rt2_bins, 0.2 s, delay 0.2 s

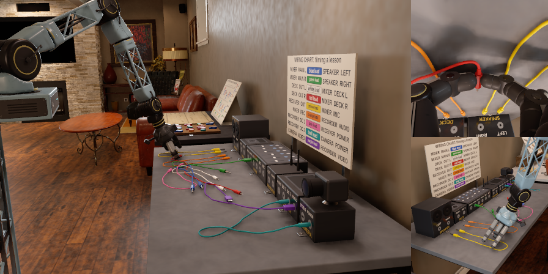R 674 354 11, 43 6 -90, 11 99 12, 4, tips 0 -16 158, 30 124 157, 0 11 162, -30 108 170. Camera 284 -1398 469, 29 94 -20, 95 -30 -3

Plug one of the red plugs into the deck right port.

0 128 128 128 128 128 128 249 128 123 130 128 128 129 128 135 131 128 126 130
